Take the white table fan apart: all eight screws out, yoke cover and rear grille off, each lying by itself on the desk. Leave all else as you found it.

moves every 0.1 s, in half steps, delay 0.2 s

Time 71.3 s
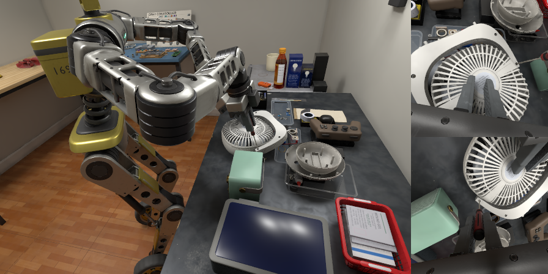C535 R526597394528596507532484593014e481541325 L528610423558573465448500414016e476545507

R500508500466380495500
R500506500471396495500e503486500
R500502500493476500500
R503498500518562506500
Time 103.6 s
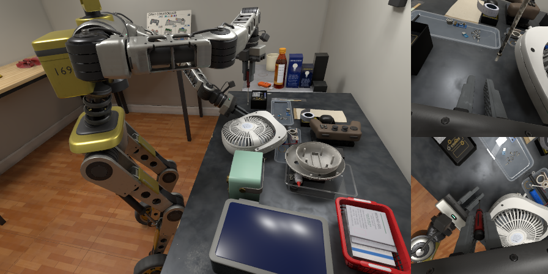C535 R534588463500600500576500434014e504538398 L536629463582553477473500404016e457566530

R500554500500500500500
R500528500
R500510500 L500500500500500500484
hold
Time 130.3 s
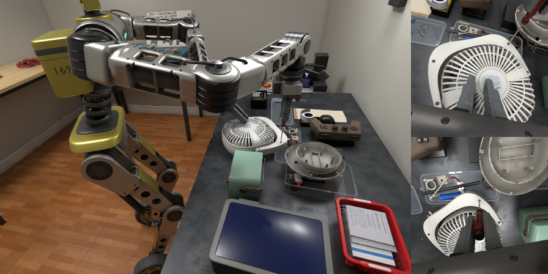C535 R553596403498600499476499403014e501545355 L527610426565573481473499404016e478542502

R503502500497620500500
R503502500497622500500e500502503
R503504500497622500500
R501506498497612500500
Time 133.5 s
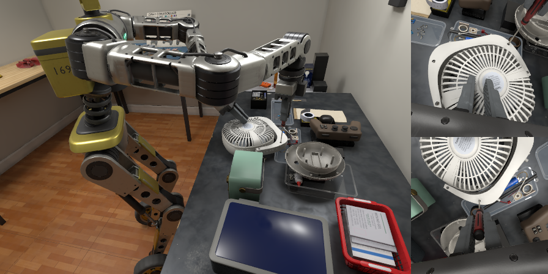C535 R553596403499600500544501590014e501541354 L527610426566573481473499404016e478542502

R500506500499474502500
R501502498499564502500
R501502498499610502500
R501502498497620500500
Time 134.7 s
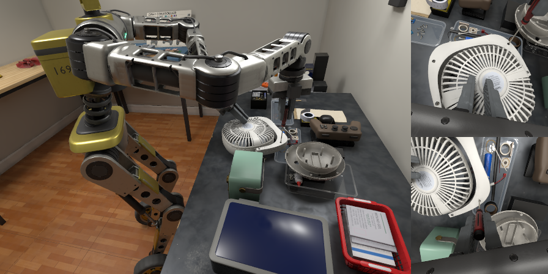C535 R553596403498600500600502498014e501542354 L527610426565573481473499404016e478542502

R500502500497622500500
R500502500497622500500
R500502500497622500500
R500502500497620500500e502496501
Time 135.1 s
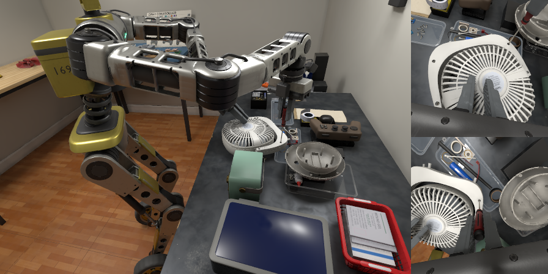C535 R553596403498600499561501420014e501544355 L527610426565573481473499404016e478542502

R502502501497620500500
R502502501497622500500
R502502501496622502500
R502502501497620500500
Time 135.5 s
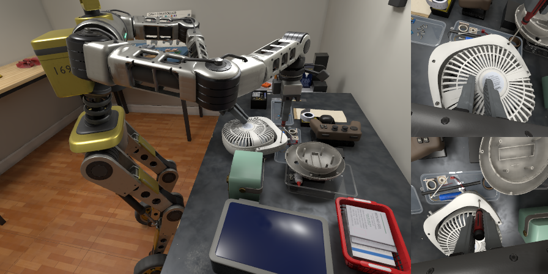C535 R553596403498600500476499403014e501544355 L527610426565573481473499404016e478542502

R502502501497620500500
R503502500497622500500
R503504500499622502500
R501506498497614500500
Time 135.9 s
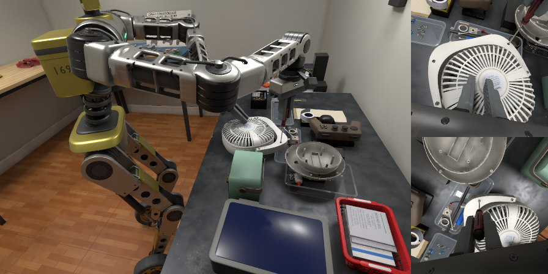C535 R553596404498600499409498458014e501545355 L527610426565573481473499404016e478542502

R500510500497572500500
R498514499499526502500
hold
hold
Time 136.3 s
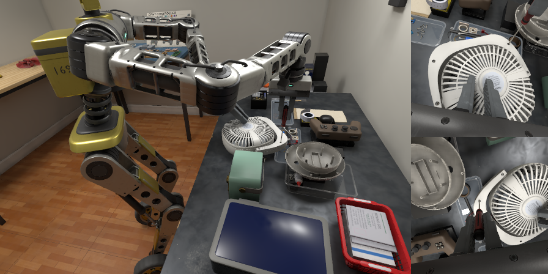C535 R553596404498600499405499532014e501547356 L527610426565573481473499404016e478542502

hold
R498514499500450503500
R498514499502400504500
R498514499502378504500
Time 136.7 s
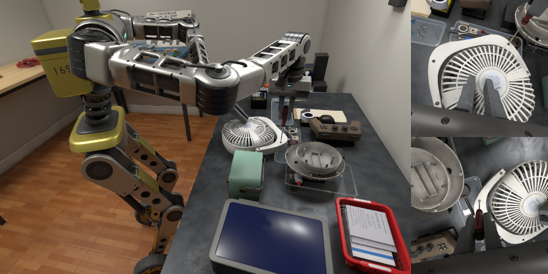C535 R553596404499600500405499530014e501547356 L527610426565573481473499404016e478542502

R497514498502376504500
R497514498502376501500
R497514498502376501500
R500514497502376504500
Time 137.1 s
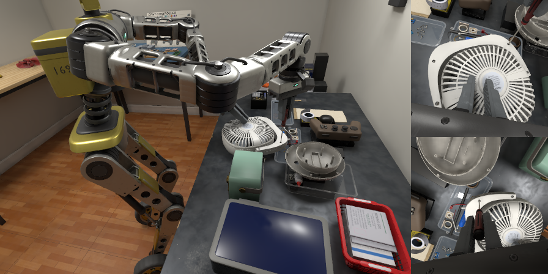C535 R553596404498600500415498447014e501545355 L527610426565573481473499404016e478542502

R500514497502376504500
R500514497500376503500
R500514497500374503500
R500514497502374504500
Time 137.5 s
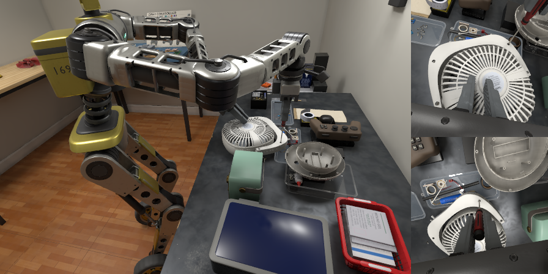C535 R553596403499600499488499401014e501544355 L527610426565573481473499404016e478542502

R501514496502376504500
R501514496503376502500
R500514497503376502500
R500514497500376503500
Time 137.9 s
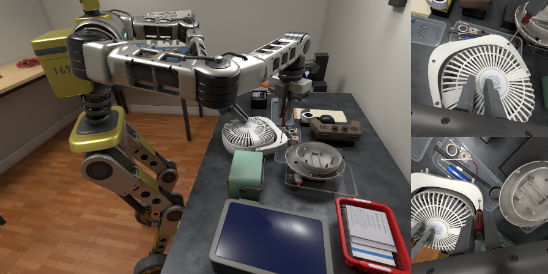C535 R553596403498600499571501429014e501543354 L527610426566573481473499404016e478542502

R501514498500376503500
R501514498500376503500
R501514498500376503500
R501514498500376503500
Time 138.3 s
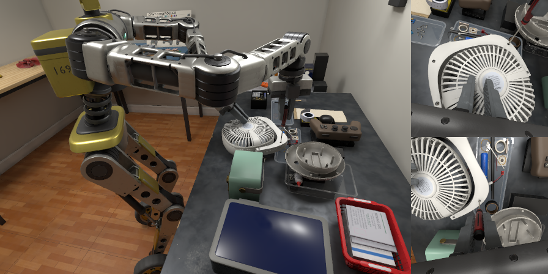C535 R553596403499600500600501500014e501542354 L527610426565573481473499404016e478542502

R501514498502376504500
R501514498503376502500
R500514500502374501500
R500512500502374501500
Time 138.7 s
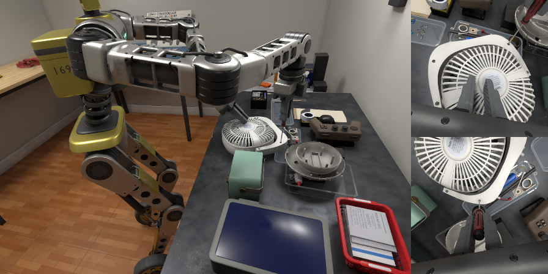C535 R553596403498600500554501584014e501541354 L527610426565573481473499404016e478542502

R502508501500392503500
R503506500500476503500
R501502498499564502500
R501502498497610500500
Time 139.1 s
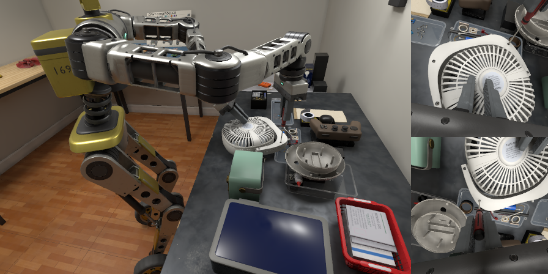C535 R553596403498600500480500598014e502540354 L527610426565573481473499404016e478542502

R501502498497620500500
R501502498497620500500
R501502498497620500500
R500502500497622500500
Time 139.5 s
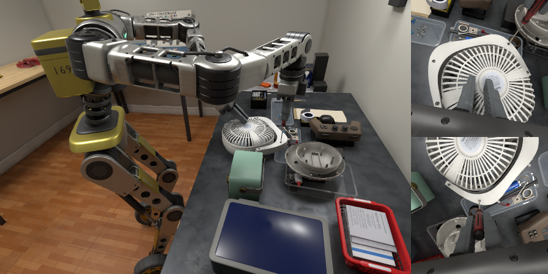C535 R553596403498600500555501583014e502541355 L527610426565573481473499404016e478542502

R498502499497622500500
R498502499497620500500
R500502500497622500500
R500502500497622500500
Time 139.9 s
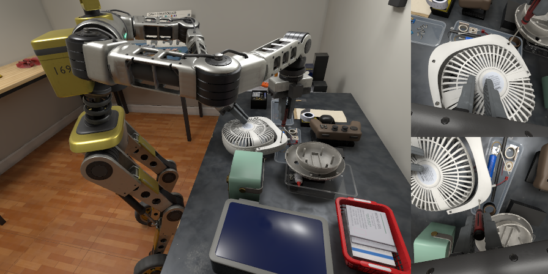C535 R553596403498600500600502509014e501542354 L527610426565573481473499404016e478542502

R500502500497620500500
R500502500497620500500
R500502500497622500500
R500502500497622500500
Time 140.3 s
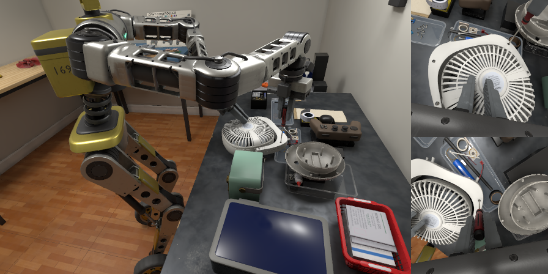C535 R553596403498600500569501428014e501543354 L527610426565573481473499404016e478542502

R502502501497622500500
R502502501496622502500
R502502501497620500500
R500502500497620500500
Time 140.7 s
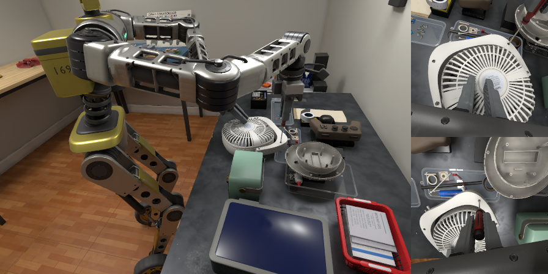C535 R553596403498600499486499401014e501544355 L527610426565573481473499404016e478542502

R503502500497622500500
R503502500497622500500e502502504
R503504500497620500500
R503504500497620500500
